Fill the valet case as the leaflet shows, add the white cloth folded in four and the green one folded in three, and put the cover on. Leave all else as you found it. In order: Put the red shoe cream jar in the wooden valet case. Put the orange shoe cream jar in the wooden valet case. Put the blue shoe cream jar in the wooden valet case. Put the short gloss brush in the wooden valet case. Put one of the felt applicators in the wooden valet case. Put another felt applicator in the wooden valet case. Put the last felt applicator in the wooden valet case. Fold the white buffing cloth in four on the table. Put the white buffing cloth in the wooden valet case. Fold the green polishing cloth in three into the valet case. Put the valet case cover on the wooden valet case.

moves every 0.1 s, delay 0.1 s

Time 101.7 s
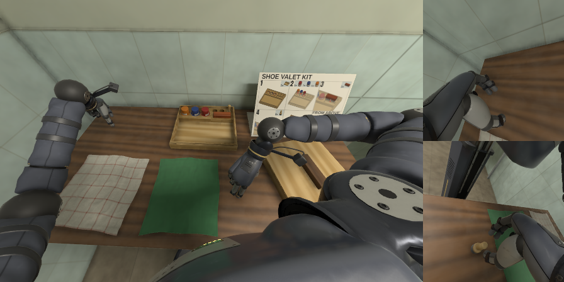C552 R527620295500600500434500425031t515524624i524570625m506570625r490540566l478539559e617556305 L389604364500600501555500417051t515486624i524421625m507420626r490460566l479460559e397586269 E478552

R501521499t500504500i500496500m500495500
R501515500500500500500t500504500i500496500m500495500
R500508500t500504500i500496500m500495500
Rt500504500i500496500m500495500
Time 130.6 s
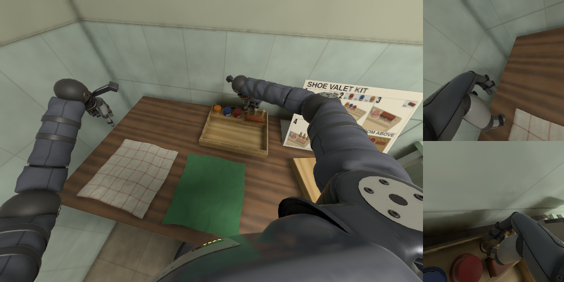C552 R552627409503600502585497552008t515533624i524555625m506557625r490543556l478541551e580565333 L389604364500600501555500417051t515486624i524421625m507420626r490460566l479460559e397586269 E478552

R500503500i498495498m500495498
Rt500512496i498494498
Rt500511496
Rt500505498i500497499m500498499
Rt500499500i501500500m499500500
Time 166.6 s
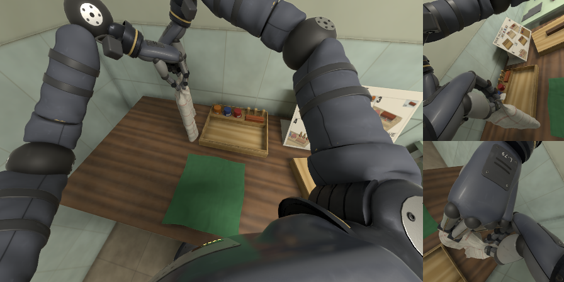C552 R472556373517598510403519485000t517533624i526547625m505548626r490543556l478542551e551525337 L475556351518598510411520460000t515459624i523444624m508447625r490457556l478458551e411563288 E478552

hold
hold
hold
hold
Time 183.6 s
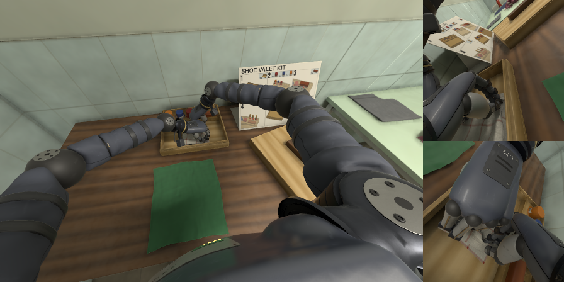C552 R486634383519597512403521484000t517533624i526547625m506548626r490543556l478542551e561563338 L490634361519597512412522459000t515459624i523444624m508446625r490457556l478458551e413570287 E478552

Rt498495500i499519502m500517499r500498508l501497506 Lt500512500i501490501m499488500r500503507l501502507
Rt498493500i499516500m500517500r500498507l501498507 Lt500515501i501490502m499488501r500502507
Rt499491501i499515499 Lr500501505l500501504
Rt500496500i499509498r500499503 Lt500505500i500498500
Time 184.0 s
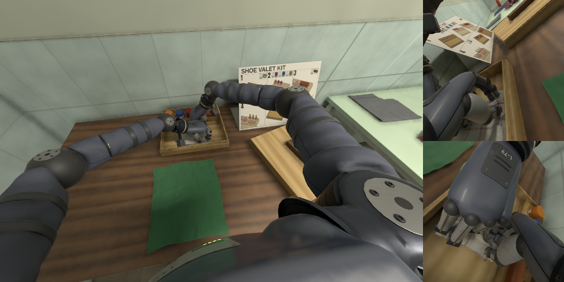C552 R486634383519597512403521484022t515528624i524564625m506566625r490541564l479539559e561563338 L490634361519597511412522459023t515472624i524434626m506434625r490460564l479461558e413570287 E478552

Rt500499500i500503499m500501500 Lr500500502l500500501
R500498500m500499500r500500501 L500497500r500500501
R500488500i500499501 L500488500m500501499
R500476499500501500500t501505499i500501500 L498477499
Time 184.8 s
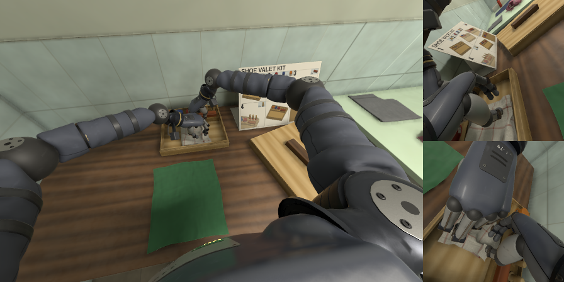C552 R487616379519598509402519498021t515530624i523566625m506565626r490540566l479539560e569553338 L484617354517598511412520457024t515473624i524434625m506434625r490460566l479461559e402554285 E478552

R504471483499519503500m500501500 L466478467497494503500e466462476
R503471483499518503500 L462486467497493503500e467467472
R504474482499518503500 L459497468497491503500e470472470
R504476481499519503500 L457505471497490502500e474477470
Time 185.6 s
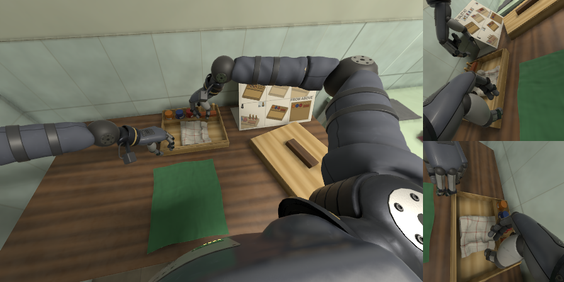C552 R491597360512599499415511552024t515527624i523566625m507566626r490540566l479539560e585541332 L449615328508599508427511433024t515473624i524434625m506434625r490460566l479461559e377533258 E478552

R507500468500519502500 L461511475497488503500e476516461
R507505469500519502500 L467510478498487502500e481517464
R506511471500519503500 L481508486498485502500e488516476
R506516474501519502500 L495505494497483501500e496514492
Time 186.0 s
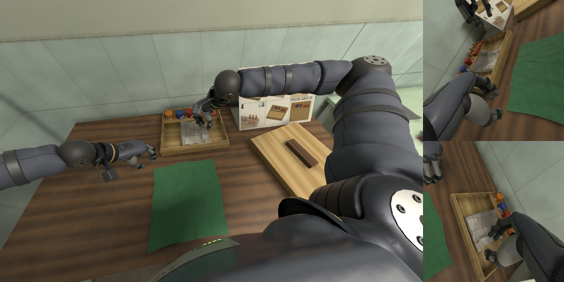C552 R494599347507600497433507574024t515527624i523566625m507566626r490540566l479539560e588541331 L435619318503600505441506419024t515473624i524434625m506434625r490460566l479461559e369541244 E478552

R506522477501519502500 L504503499497482501500
R505526479501519502500 L507503500498481501500
R504528480501519502500 L507503501499481501500
R504529481502518502500 L507502501499481500500
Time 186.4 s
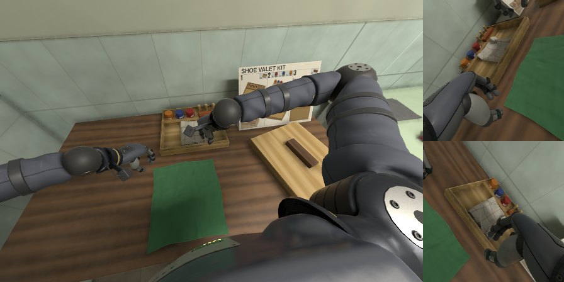C552 R496608338504600498453504588024t515527624i523566625m507566626r490540566l479539560e586545332 L436621318501600502463503407024t515473624i524434625m506434625r490460566l479461559e369545244 E478552

R504529481502518502500 L507503500498482500500
R503527483501517502500 L507505500498484501500
R503524488501512501500e483518504 L506507500499488501500
R502520493501507500500e490512503 L504508500500492500500
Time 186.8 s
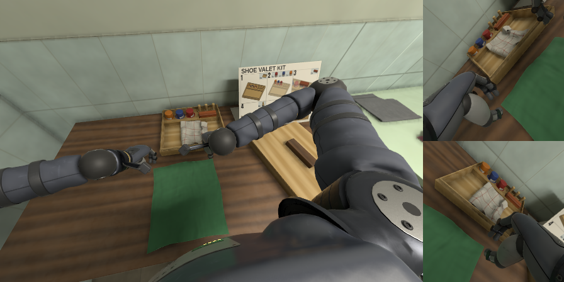C552 R497621330500600500478500598024t515527624i523566625m507566626r490540566l479539560e576557335 L440623318500600500489500401024t515473624i524434625m506434625r490460566l479461559e372552250 E478552

R501511497500503500500 L501505500500496500500
R500504498
hold
R500500500500500500500
R500501500 L500502500
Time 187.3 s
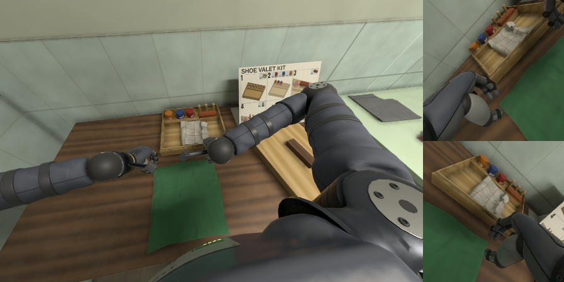C552 R498624329500600500481500598024t515527624i523566625m507566626r490540566l479539560e575558336 L440624318500600500493500400024t515473624i524434625m506434625r490460566l479461559e372553251 E478552

R500510500 L502511500
R501520499 L503521500e504510506
R502526499500501500500 L503527500
R501527500 L503528500
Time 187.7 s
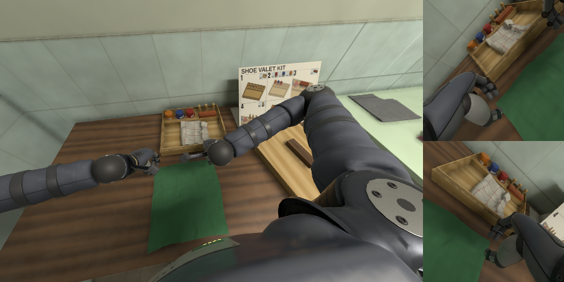C552 R498630329500600500481500598024t515527624i523566625m507566626r490540566l479539560e575563335 L441630318500600500493500400024t515473624i524434625m506434625r490460566l479461559e374557253 E478552

R501522499e497510499 L502523500
R500515499 L500516499500500500500
R500508500 L500508499
Lt500499500i500499500
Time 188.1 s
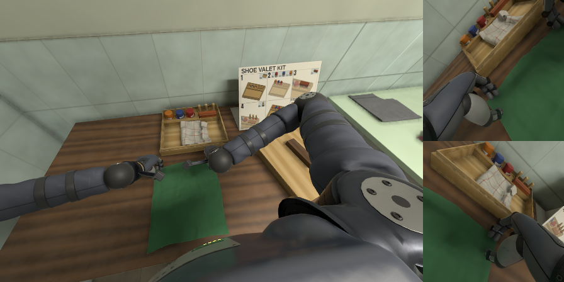C552 R498638329500600501482499598024t514527624i523566625m506566625r490540566l479539560e574566335 L441638318500600500492500400024t515473624i524434625m506434625r490460566l479461559e374561254 E478552

Lt501493499i500503500m500503500r500500499l500500499
Lt501486496i499507498m500506498r500500497l501500497
Rt501503500i500497500m500496500 Lt502479493i499510497m500509496
Rm500495500 Lt502481493i499510497m499509496r500500497l501499497
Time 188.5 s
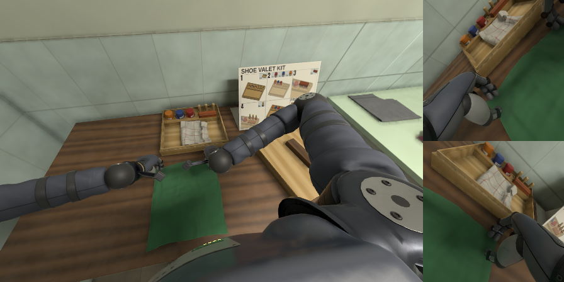C552 R498638329500600501482499598024t515527624i523566625m506566625r490540566l479539560e574566335 L441639318500600500492500400010t516463621i523438624m506438623r490460564l479461557e374562254 E478552

Ri500496500 Lr500500497
Rt500503500i500496500m500496500 Lt501494499i499505500m500504500r500500497l500500498
R501503500t500503500m500496500 Li499506499m500504500r500500497l500500498
Rt500503500i500496500m500496500 Lt498511506i501498502m501497504r500500505l500501505
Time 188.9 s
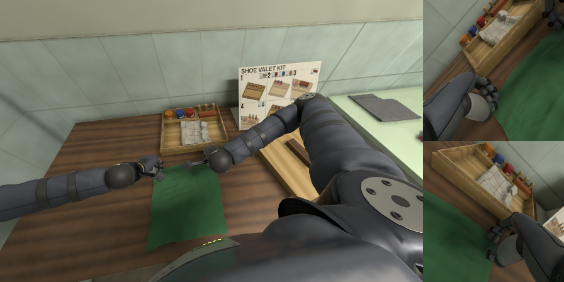C552 R498638329500600500482500598016t515530624i524561625m507560625r490540566l479539560e574566335 L441639318500600501492501400000t517452618i523443623m506445621r490460560l479460554e374562254 E478552

Rt500504500i500496500m500496500 Lt498509506i501499502m501498504
Ri500496500m500495500 Lt498506505m500500503
R500500501500500500500t500504500i500496500m500495500 L500501501500500500500t500500501i500501501m500503501
Rt500504500i500496500m500495500 Lt500498501i500503501m500504501
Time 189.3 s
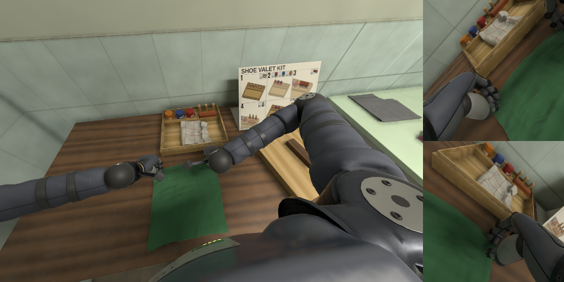C552 R498638329500600500482500598009t515532624i524557625m507556625r490540566l479539560e574566335 L441638318500600501492501400000t515458624i523443625m506445625r490460566l479461559e374562254 E478552

Rt500504500i500496500m500495500 Lt500496500m500505500
Rt500505500i500496500m500495500 Li500504500m500505500
Rt500505500i500496500m500495500 Lt500495500i500505500m500505500
R500501500t500507500i500495500 Li500506500
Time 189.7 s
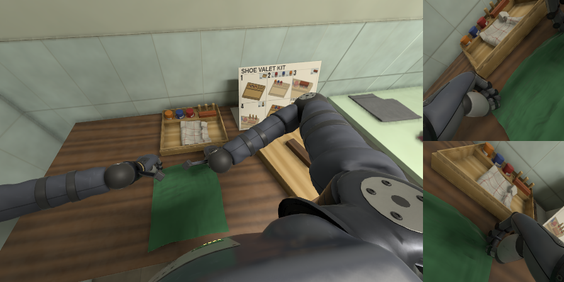C552 R498638329500600500482499598001t515535625i524552625m507550626r490540566l479539560e574566335 L441638319500600501492501400000t515457625i524447626m506450626r490460566l479461560e374562254 E478552

Rt500504499m499498499 Li500506498
Rt501514496i498495498m498493497r500500499l500500499 L500502498t500495498i499504499m500503499
Rt502524491i497491496m498488493r500500497l501500497 L499497498t500501499i500497500m500497499
Rt504532487i496488495m498484491 L499492499499500500500t500510499i499489500m500487499
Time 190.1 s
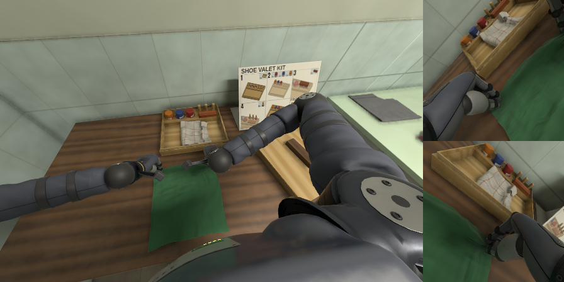C552 R498638329499600501482499598000t514535626i523547625m506550626r490540566l478539559e574566335 L441638318500600501492501400000t516457626i525449626m507451626r490460566l479461560e374561254 E478552

Rr500500497l501501497 L499486500t499515499i500486500m501483500
Rr500500497l501500497 L500483500i500487499m500486500
Ri495490495r500500497l500500498 L500483499499500500500
Rr500500497l500500498 L499485499
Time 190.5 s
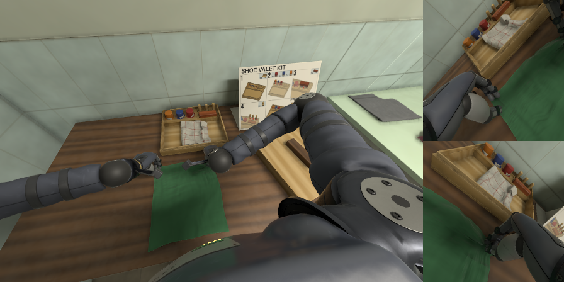C552 R498638329500600500482499598000t515536626i525547625m507548626r490540561l479539555e574566335 L441632318500600500492500400021t515471625i524435626m507434625r490460566l479461560e373557253 E478552

Rr500500497l500500498 L499488500
Ri497487494l500501498 L500492500
Rr500501498l500501498 L500496500
hold
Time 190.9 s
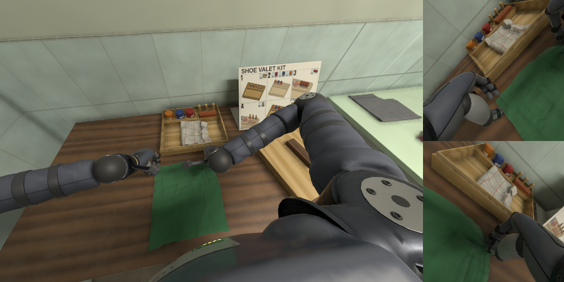C552 R498638329500600500482499598000t516536625i526548625m507548626r490540558l479540553e574566335 L441627318500600500492500400024t515472624i524434626m507433625r490460566l479461560e373555252 E478552

Ri494490496l500501499
Rr499501499l500501499
L501503500
Rr500501499 L503511500e503503505
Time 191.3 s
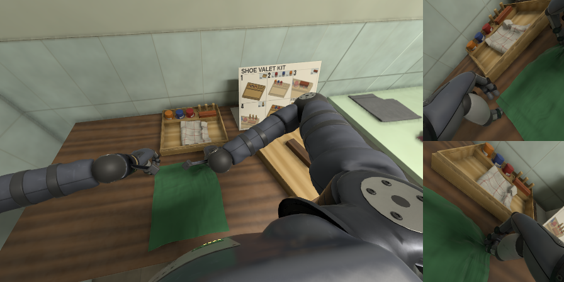C552 R498638329500600500482499598000t515536626i525547625m507548626r490541557l478541551e574566335 L441628318500600500492500400024t515472624i524434626m507433625r490460566l479461560e373555252 E478552

Rr500502499 L504519501
L504523501
L503522500
L501518500
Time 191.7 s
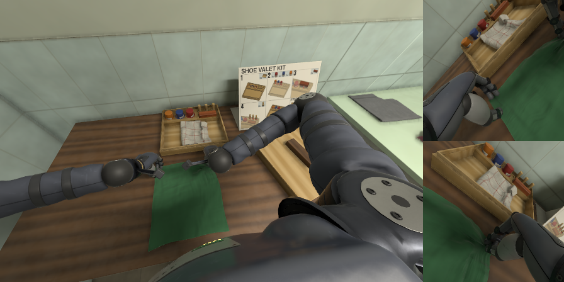C552 R498638329500600500482499598000t515536626i525547625m507548626r490543556l478542551e574566335 L443637318500600499492499400024t515472624i524434626m507433625r490460566l479461560e375561255 E478552

L500512500
Ri494489495 L500507499
Li500499500
hold
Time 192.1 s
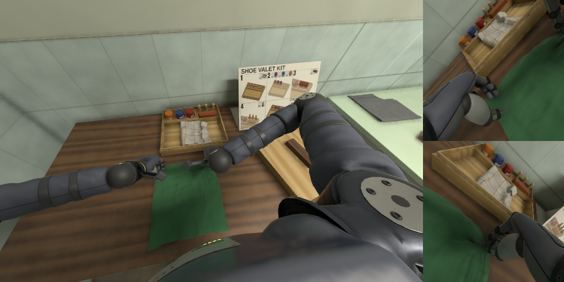C552 R498638329499600501482499598000t514536625i520549625m506548626r490543556l478542551e573566335 L443638318500600500492500400024t514473624i524434625m507434625r490460566l479461560e375562255 E478552

Rt504531487i500486494
Lt501500500
hold
Lt502500500
Lt501496500i500504500m500504500
hold
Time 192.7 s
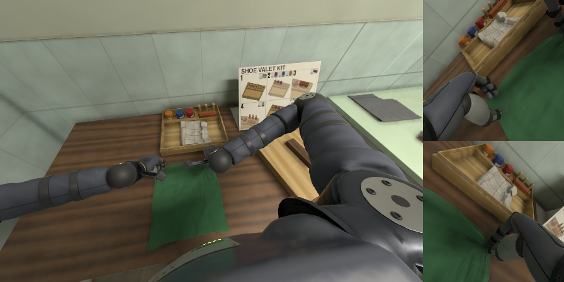C552 R498638329499600501482499598000t514535626i517549625m506547626r490543556l478542551e574566335 L443638318500600500492500400024t514473624i524434625m506434625r490460566l479461560e375562255 E478552

Li500504500m500504500
Lt501495500i500505500m500504500
Lm500504500
Lt501494500i500505500m500504501
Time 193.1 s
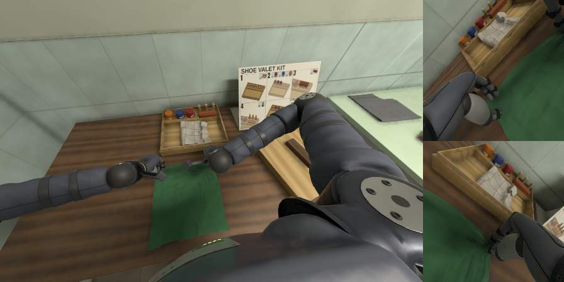C552 R498638329499600501482499598000t514536626i517549625m506547626r490543556l478542551e574566335 L443638318500600500492500400017t514472625i524439625m507439625r490460566l479461560e375562255 E478552

Lt502493500i499505500m500504501
Lt502493500i499506500m500505500
Lt502492500i500506500m500505500
Lt502497499i500507500m500506500
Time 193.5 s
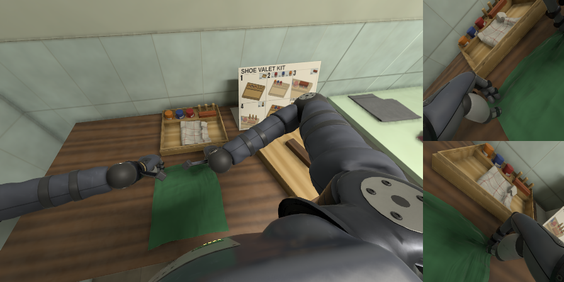C552 R498638329499600501482499598000t514536626i517549625m506547626r490543556l478542551e573566335 L443638318500600500492500400010t513469625i524444626m507445626r490460566l479461560e375562255 E478552

Li500507499m500506500
Li499506499m500506500
Lt502490498m499502499
Lt502480494i498506497m499504496r500500498l500500498
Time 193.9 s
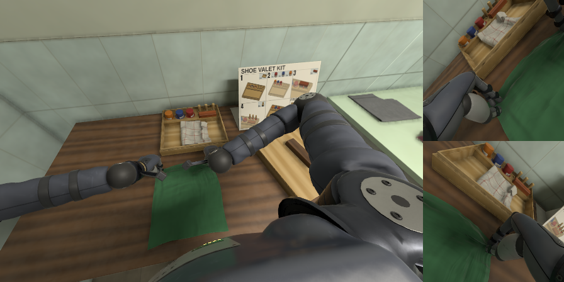C552 R498638329499600501482499598000t515536626i517548625m506548626r490543556l478542551e574566335 L443638318500600500492500400002t514468625i524451625m506452625r490460566l479461560e375562255 E478552

Lt504472490i497510495m499508494r500500497
Lt504473489i496511495r500500497l501500497
R500500500 L498504500r500500497
R500495499 L499495499r500500497l501499497
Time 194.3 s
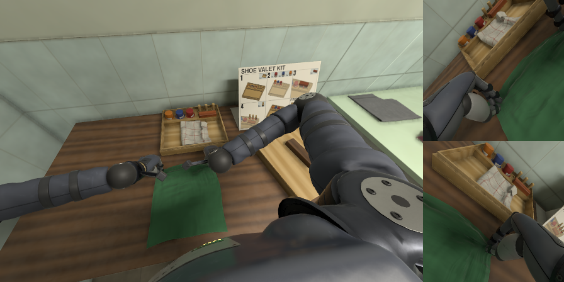C552 R498638329500600501482499598000t515536626i517548625m506548626r490543556l478542551e574566335 L443639318500600500492500400000t514463624i524451625m508451624r490460563l479461557e375562255 E478552

R500488497 L499487498i497512495m497510495r500500497
R500483495 L501481496t503474490r500500497l500500498
R500481495 L502481495t503474489m497511494r500499497l500500498e498486500
R500484495 L502484496t503473489i495511495m497512494l500500498e499487501
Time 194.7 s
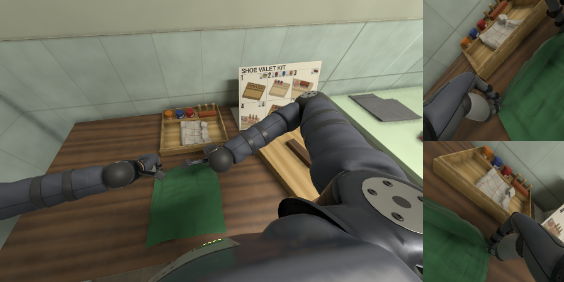C552 R498633327500600500482500598000t515536626i517548625m506548626r490543556l478542551e574564335 L443634317500600499492499400000t515463624i524453625m508450625r490460560l479460554e374560253 E478552

R500489497499500499500 L501488498r500499498l500499498e500493500
L500494499
Li498513494r499499499l500499499
R500500500 Ll500499499
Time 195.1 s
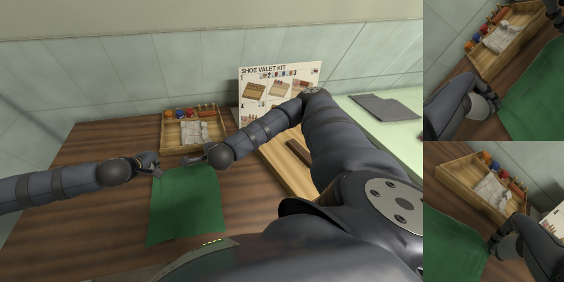C552 R498628326500600500482501598000t515536626i517548625m506548626r490543556l478542551e574562336 L444628315500600500492500400000t513460624i521452625m503451625r491459557l479459552e374556253 E478552

Lr499499499
Lr500499499
L500500500r500499499
hold
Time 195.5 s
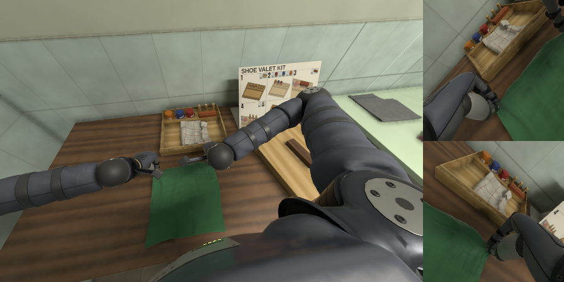C552 R498628326500600500482501598000t515536626i517548625m506548626r490543556l478542551e574562336 L444629315500600500492500400000t513460624i519451625m503451625r490458556l478458551e374556253 E478552

Lr500499500
hold
hold
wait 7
Re498496501
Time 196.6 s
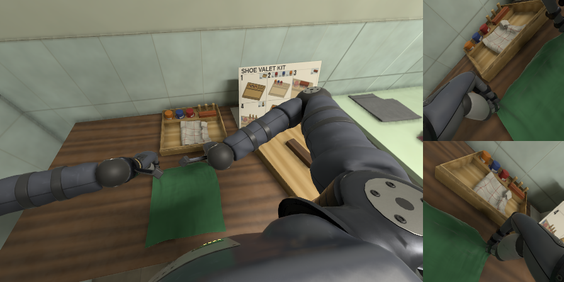C552 R498628326500600500482501598000t515536626i517548625m506548626r490543556l478542551e574562336 L444628315500600500492500400000t513460624i519451625m503451625r490457556l478458551e374556253 E478552

Re493485504
Re487475506
Re486472506
Re484471505
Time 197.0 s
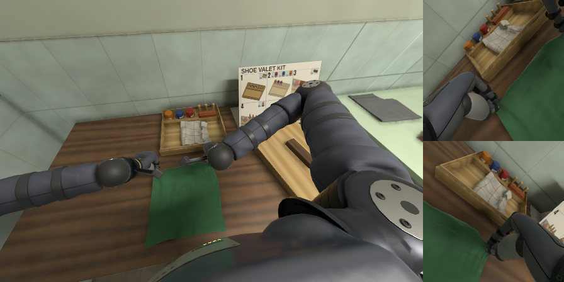C552 R498628326500600500482500598000t515536626i517548625m506548626r490543556l478542551e569553338 L444629315500600500492500400000t513460624i519451625m503451625r490457556l478458551e374556253 E478552

Re482469504
Re484476502
hold
hold
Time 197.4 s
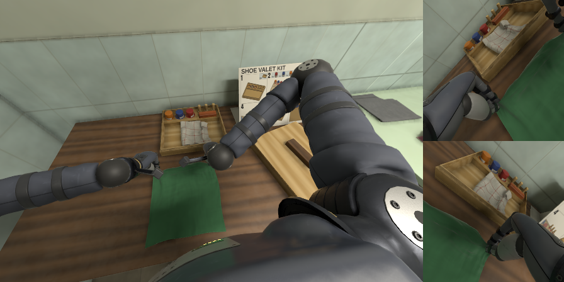C552 R498629326500600500482500598000t515536626i517548625m506548626r490543556l478542551e564544339 L444629316500600500492500400000t513460624i519451625m503451625r490457556l478458551e374556254 E478552

hold
hold
hold
R500488497e499489499 L500488498
